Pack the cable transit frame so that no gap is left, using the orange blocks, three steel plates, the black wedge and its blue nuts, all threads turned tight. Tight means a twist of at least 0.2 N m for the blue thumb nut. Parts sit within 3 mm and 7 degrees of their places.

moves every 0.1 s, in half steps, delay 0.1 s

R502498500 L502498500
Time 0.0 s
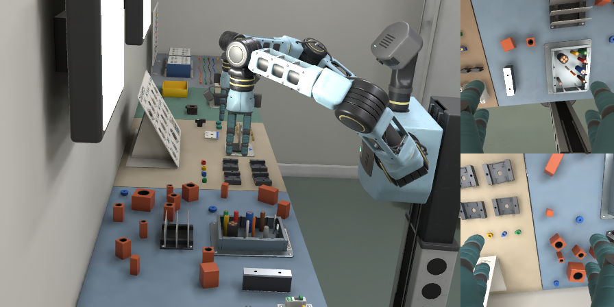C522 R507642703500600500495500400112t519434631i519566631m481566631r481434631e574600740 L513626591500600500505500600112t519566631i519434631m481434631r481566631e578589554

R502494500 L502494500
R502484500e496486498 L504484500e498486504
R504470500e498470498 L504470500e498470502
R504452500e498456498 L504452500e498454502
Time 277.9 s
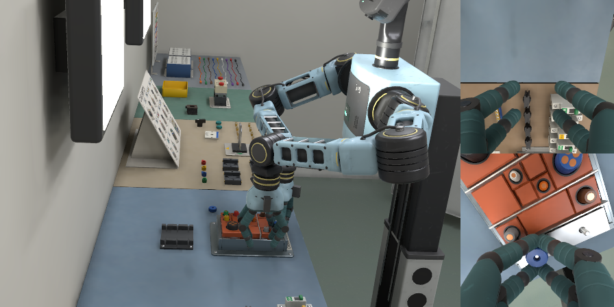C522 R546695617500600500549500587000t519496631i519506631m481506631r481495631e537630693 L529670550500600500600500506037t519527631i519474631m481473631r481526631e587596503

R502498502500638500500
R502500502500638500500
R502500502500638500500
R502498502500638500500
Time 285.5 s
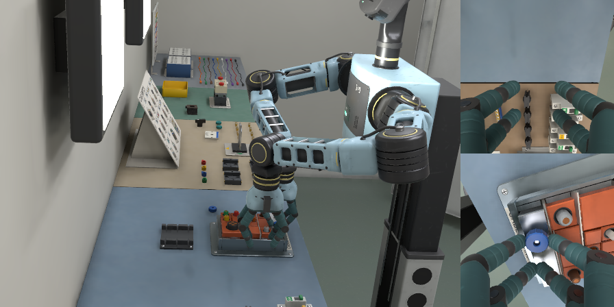C522 R547694622502599512402500520020t518482631i519518631m481505632r481493631e532617687 L529670550500600500600500506037t519527631i519474631m481473631r481526631e587596503

Rt500529484
Rm500461465
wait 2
R502498502500508498500
R504496500500524498500
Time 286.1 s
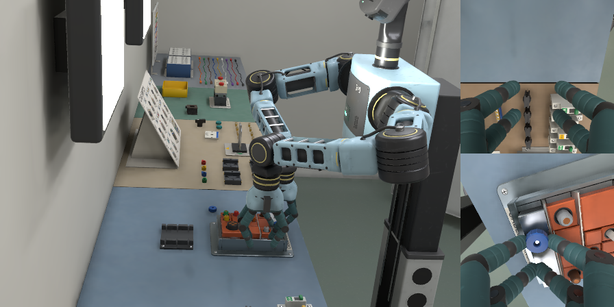C522 R547695622502599512402500520017t518483630i519517631m481504631r481495630e532617687 L529670550500600500600500506037t519527631i519474631m481473631r481526631e587596503

R506496500500536498500
R508496500500544500500
R508496500500546500500
R508496499498546500500
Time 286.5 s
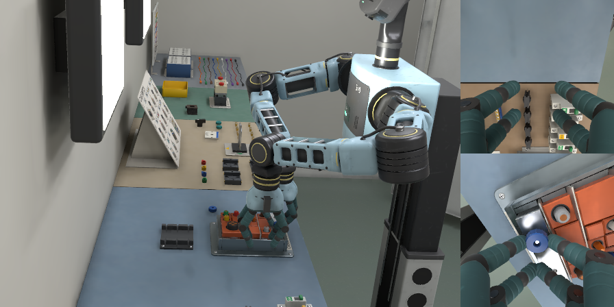C522 R547694621505599512407500536017t518483630i519517631m481504631r481495630e532619687 L529670550500600500600500506037t519527631i519474631m481473631r481526631e587596503

R508496499498546500500
R508496499498546500500
R508496499500548500500
R506496498500548500500
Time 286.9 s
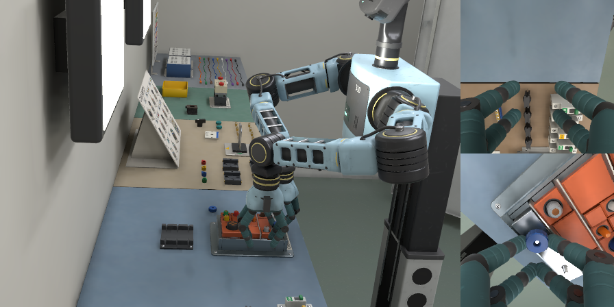C522 R548694621508599510419500559018t518483630i519517631m481504631r481495630e533620688 L529670550500600500600500506037t519527631i519474631m481473631r481526631e587596503

R506496498500542500500
R506496500498532500500
R504498500498524500500
R502500502500498500500
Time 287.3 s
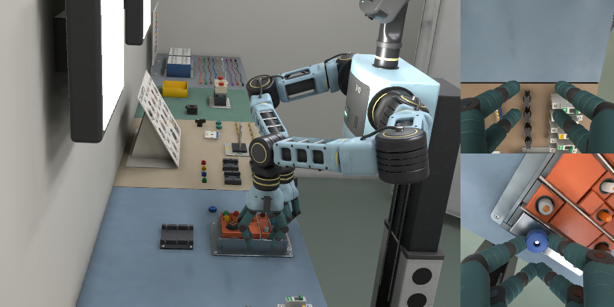C522 R549694620510599508435500576018t517483630i519517631m481504631r481495630e533622689 L529670550500600500600500506037t519527631i519474631m481473631r481526631e587596503

hold
hold
hold
R502498502
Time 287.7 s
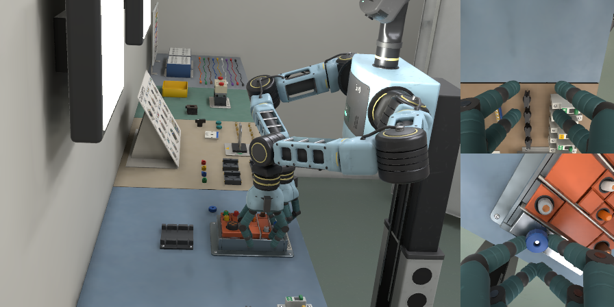C522 R549694620510599509434500576018t517483630i519517631m481504631r481495630e533622689 L529670550500600500600500506037t519527631i519474631m481473631r481526631e587596503

R502498502498502500500i499457470
R504498502498514500500
R504498500498530500500
R504498500498530500500i499457469
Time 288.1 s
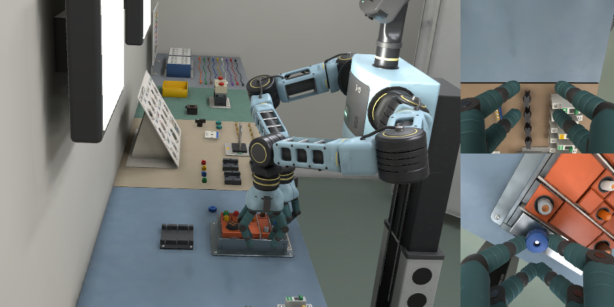C522 R549694620510599508437500578018t517483630i519517631m481504631r481495630e533622689 L529670550500600500600500506037t519527631i519474631m481473631r481526631e587596503

Ri499457469
R504498502i499457469
Rt502529485i499457470
Ri498457470
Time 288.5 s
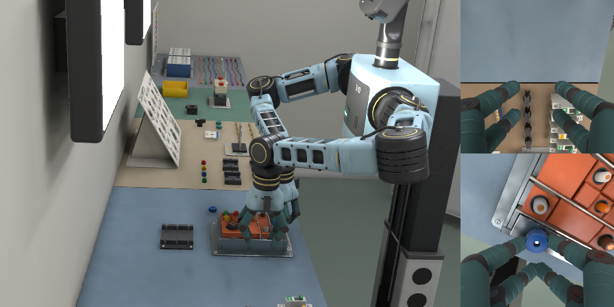C522 R549694620510599507445500583018t517483630i519517631m481504631r481495630e534622690 L529670550500600500600500506037t519527631i519474631m481473631r481526631e587596503

Ri498457469
Rt501518492i499471485m500473482r500526483
Rt500503499i500495498m500495498r500505498
Rt500498500i500502500m500502500r500498500
Rt500497500i500504500m500504500r500496500
R502498502t500492500i500507500m500511500r500489500
Rt501491500i500507500m500516500r500486500
